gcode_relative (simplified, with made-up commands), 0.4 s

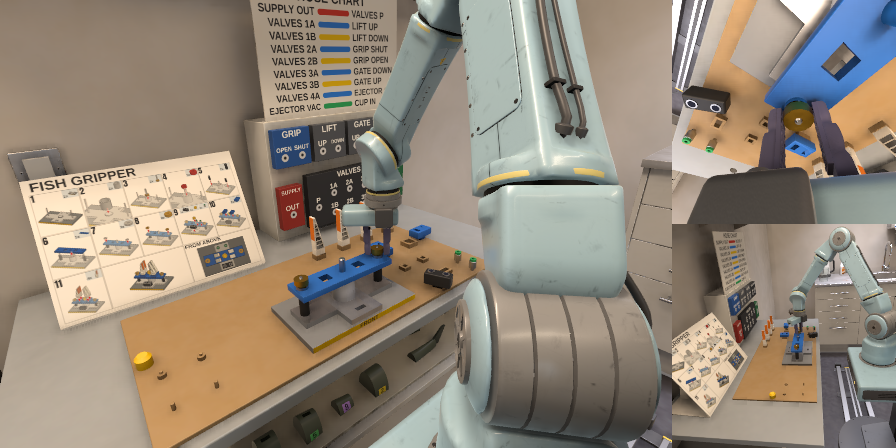R 433 -182 103, -1 1 -100, 66 75 0, 25. Base. Camera -29 252 410, 76 -53 -37, -59 -80 -6

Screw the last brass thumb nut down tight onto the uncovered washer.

G91 G1 X-3.4 Y8.9 Z0.0 A-0.5 B0.2 C-45.4 S15.5
